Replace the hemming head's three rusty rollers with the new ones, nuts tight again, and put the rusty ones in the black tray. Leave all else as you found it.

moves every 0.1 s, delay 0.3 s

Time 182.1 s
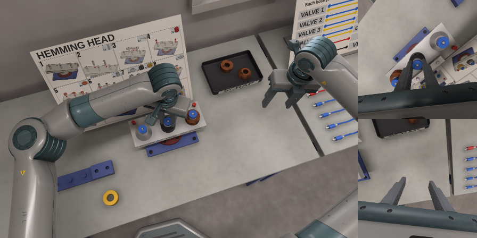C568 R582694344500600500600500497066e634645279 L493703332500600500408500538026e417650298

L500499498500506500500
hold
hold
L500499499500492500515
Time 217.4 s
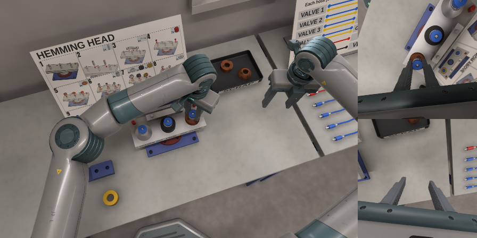C568 R582694344500600500600500496066e634645279 L514703339499600500416499554027e441649298

L499499499501437500504e501498499
L499499499500437500500
L499499499500437500500
L499499499500437500500
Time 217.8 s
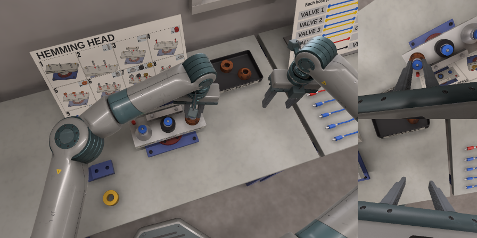C568 R582694344500600500600500496066e634645279 L514703339500600500402500483027e440649298

L499499499501437500500e501499499
L499499499501437500500
L499499498500437500500
L499499498500437500500e502497499
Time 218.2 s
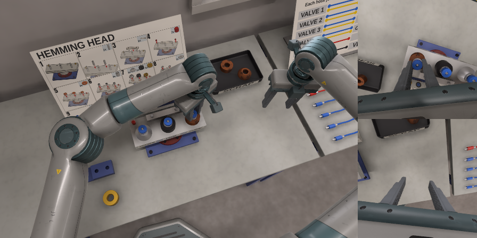C568 R582694344500600500600500496066e634645279 L514703339500600500435500424027e440648298

L499499498500437500500
L499499498500437500500
L499499498500437500500
L499499498500437500500e502497499
